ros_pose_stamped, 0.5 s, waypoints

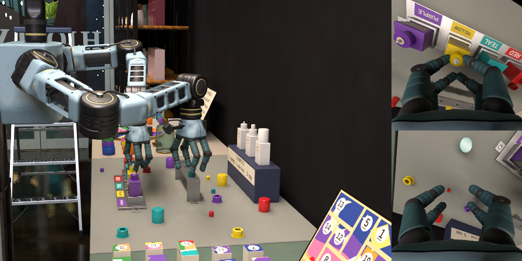R 482 -269 150, 0 0 -100, -50 86 0, 42, tips 19 -29 131, 19 29 131, -19 29 131, -19 -29 131. L 354 -50 94, 2 0 -100, -36 93 -1, 17, tips 19 16 130, 19 -17 131, -19 -7 127, -19 6 127. Base. Camera 238 -1669 523, 18 97 -19, 98 -18 2
right_pose: {position: {x: 0.4818, y: -0.2691, z: 0.1497}, orientation: {x: -0.260, y: 0.966, z: 0.000, w: 0.002}}
right_gripper: {position: 0.0424}
right_thumb: {thumb_x: 0.0186, thumb_y: -0.0293, thumb_z: 0.1311}
right_index: {index_x: 0.0186, index_y: 0.0293, index_z: 0.1308}
right_middle: {middle_x: -0.0186, middle_y: 0.0291, middle_z: 0.1311}
right_ring: {ring_x: -0.0186, ring_y: -0.0293, ring_z: 0.1308}
left_pose: {position: {x: 0.3544, y: -0.0500, z: 0.0939}, orientation: {x: -0.184, y: 0.983, z: -0.003, w: 0.011}}
left_gripper: {position: 0.0171}
left_thumb: {thumb_x: 0.0185, thumb_y: 0.0161, thumb_z: 0.1303}
left_index: {index_x: 0.0186, index_y: -0.0172, index_z: 0.1309}
left_middle: {middle_x: -0.0186, middle_y: -0.0066, middle_z: 0.1272}
left_ring: {ring_x: -0.0186, ring_y: 0.0056, ring_z: 0.1267}
base: {forward: 0.0000, left: 0.0000, turn_left: 0.000}

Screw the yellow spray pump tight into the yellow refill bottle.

right_pose: {position: {x: 0.4819, y: -0.2690, z: 0.1500}, orientation: {x: -0.260, y: 0.966, z: -0.001, w: 0.002}}
right_gripper: {position: 0.0425}
right_thumb: {thumb_x: 0.0186, thumb_y: -0.0292, thumb_z: 0.1311}
right_index: {index_x: 0.0186, index_y: 0.0294, index_z: 0.1308}
right_middle: {middle_x: -0.0186, middle_y: 0.0288, middle_z: 0.1307}
right_ring: {ring_x: -0.0186, ring_y: -0.0290, ring_z: 0.1310}
left_pose: {position: {x: 0.3554, y: -0.0530, z: 0.0937}, orientation: {x: -0.093, y: 0.996, z: -0.004, w: 0.010}}
left_gripper: {position: 0.0022}
left_thumb: {thumb_x: 0.0185, thumb_y: 0.0081, thumb_z: 0.1278}
left_index: {index_x: 0.0186, index_y: -0.0032, index_z: 0.1259}
left_middle: {middle_x: -0.0186, middle_y: -0.0021, middle_z: 0.1254}
left_ring: {ring_x: -0.0186, ring_y: 0.0010, ring_z: 0.1248}
base: {forward: -0.0002, left: 0.0000, turn_left: 0.000}
